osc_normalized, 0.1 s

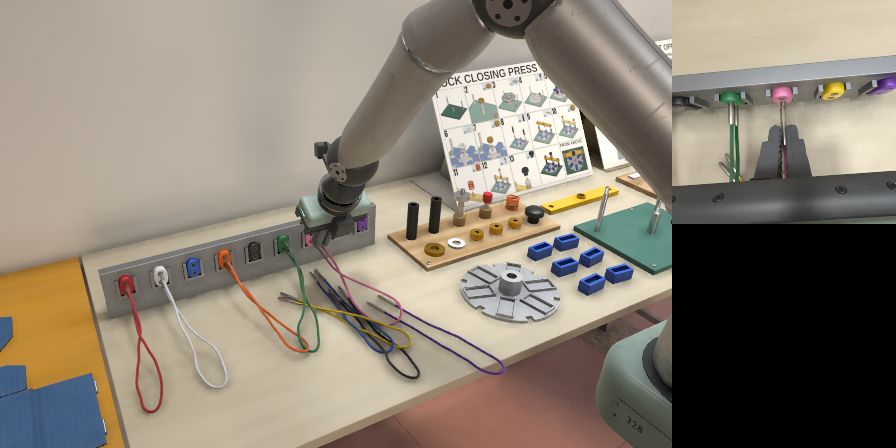R 284 -556 82, 0 -50 -87, -100 0 0, 5. Camera 663 232 606, -40 -77 -49, -89 46 0

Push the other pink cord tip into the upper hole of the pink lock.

[0.000, 0.000, 0.000, 0.000, 0.000, 0.000, 0.99]
